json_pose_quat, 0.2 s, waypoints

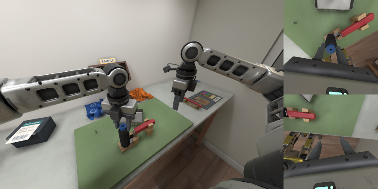R 336 -351 1021, 0 0 -100, 41 -91 0, 60. L 379 -104 968, 0 0 -100, -67 -75 0, 37. Base. Camera 119 -44 1268, 75 -42 -51, -49 -87 0
{"right": {"position": [0.336, -0.351, 1.021], "rotation": [0.000, 0.978, 0.208, 0.000], "gripper": 0.060}, "left": {"position": [0.379, -0.104, 0.968], "rotation": [0.000, -0.934, 0.357, -0.002], "gripper": 0.037}, "base": [0.000, 0.000, 0.000]}

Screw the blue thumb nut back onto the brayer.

{"right": {"rotation": [-0.001, 0.978, 0.208, 0.000]}, "left": {"position": [0.380, -0.104, 0.968], "rotation": [0.001, -0.998, 0.064, -0.002]}}
